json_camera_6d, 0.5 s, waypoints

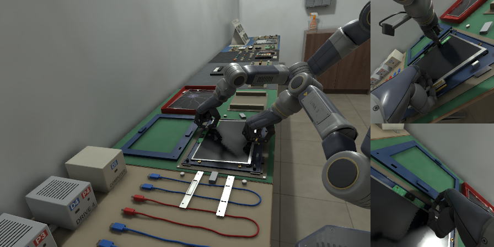R 89 21 971, 12 91 40, -93 -3 36, 0, tips 17 38 106, 18 60 109, 7 45 63, -10 42 56, -22 42 51. L 238 67 823, 2 90 44, 94 13 -31, 0, tips 17 -38 107, 19 -59 108, 7 -45 63, -10 -43 56, -22 -42 51. Base. Camera 444, -10 -90 -42
{"right": {"position": [0.089, 0.021, 0.971], "rotation": [-0.335, 0.422, -0.842, -0.934, -0.032, 0.356], "gripper": 0.000, "thumb": [0.017, 0.038, 0.106], "index": [0.018, 0.060, 0.109], "middle": [0.007, 0.045, 0.063], "ring": [-0.010, 0.042, 0.056], "little": [-0.022, 0.042, 0.051]}, "left": {"position": [0.238, 0.067, 0.823], "rotation": [0.336, -0.418, 0.844, 0.941, 0.126, -0.313], "gripper": 0.000, "thumb": [0.017, -0.038, 0.107], "index": [0.019, -0.059, 0.108], "middle": [0.007, -0.045, 0.063], "ring": [-0.010, -0.043, 0.056], "little": [-0.022, -0.042, 0.051]}, "base": [0.000, 0.000, 0.000]}

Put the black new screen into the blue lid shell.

{"right": {"position": [0.090, 0.021, 0.971], "rotation": [-0.335, 0.421, -0.843, -0.938, -0.063, 0.341], "gripper": 0.000, "thumb": [0.022, 0.067, 0.080], "index": [0.026, 0.027, 0.079], "middle": [0.007, 0.045, 0.063], "ring": [-0.010, 0.042, 0.057], "little": [-0.022, 0.042, 0.051]}, "left": {"position": [0.241, 0.072, 0.825], "rotation": [0.343, -0.418, 0.841, 0.939, 0.164, -0.302], "gripper": 0.000, "thumb": [0.023, -0.067, 0.080], "index": [0.027, -0.027, 0.080], "middle": [0.007, -0.045, 0.063], "ring": [-0.010, -0.043, 0.056], "little": [-0.022, -0.042, 0.051]}, "base": [0.000, 0.000, 0.000]}
